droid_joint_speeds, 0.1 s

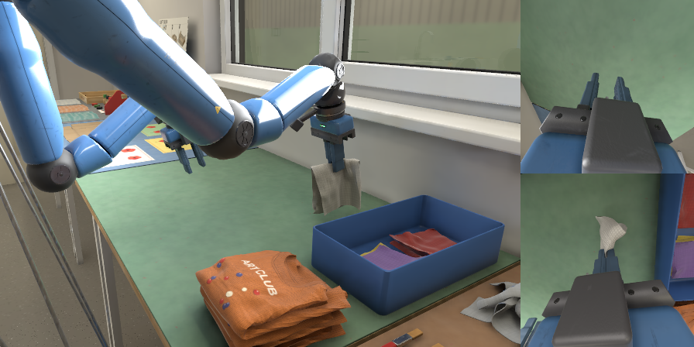R joints -18 44 66 -3 -97 18, 692 -30 921, 23 2 -97, 0 -100 -2, 4. L joints 11 1 124 4 -107 -100, 467 279 877, 31 0 -95, -95 1 -31, 31. Torso joints 638. Base. Camera 38 -713 1209, 52 80 -32, 84 -54 0

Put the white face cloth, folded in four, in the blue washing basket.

[0.22, 0.20, -0.44, 0.16, 0.20, -0.16, 0.94, 0.00, 0.00, 0.00, 0.00, 0.00, 0.00, 0.67, 0.000, 0.000, 0.000, 0.00]
